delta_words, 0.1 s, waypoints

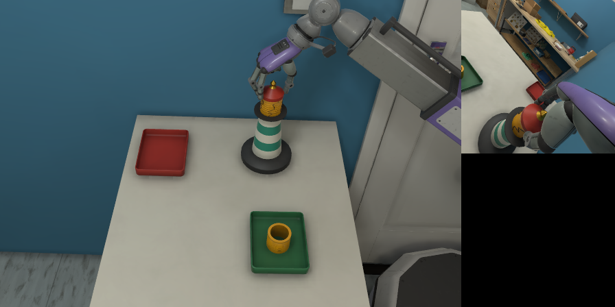R 115 739 943, 1 100 1, -97 1 -25, 51, tips 15 13 122, 24 79 123, 6 79 123, -8 29 68, -16 30 59. Camera 970, 1 71 70, 100 -2 0

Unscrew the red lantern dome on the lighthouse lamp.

R right 0 tipnear 1 ccw 21 tipleft 1 close 1t500501500i501500500m499500500r500501502l500500502
